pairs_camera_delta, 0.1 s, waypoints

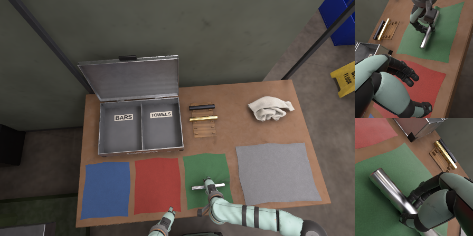R 141 326 967, 3 34 94, -14 -93 34, 17, tips 13 24 104, 18 54 105, 3 54 105. L -37 416 820, -6 46 88, -42 79 -45, 39, tips 12 -13 104, 18 -66 105, 4 -65 105. Base. Camera 1891, 0 -35 -94

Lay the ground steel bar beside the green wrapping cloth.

R: position x=-1 y=-4 z=+1 rotation rx=+0.3 ry=+0.3 rz=-0.2 grip=-15 thumb thumb_x=+1 thumb_y=+14 thumb_z=-5 index index_x=-1 index_y=-10 index_z=-3 middle middle_x=+0 middle_y=-5 middle_z=-2 | L: position x=+0 y=+1 z=+0 grip=+1 thumb thumb_x=+0 thumb_y=+0 thumb_z=+0 index index_x=+0 index_y=+0 index_z=+0 middle middle_x=+0 middle_y=+0 middle_z=+0 | base forward=-1 left=+0 turn_left=+0.0
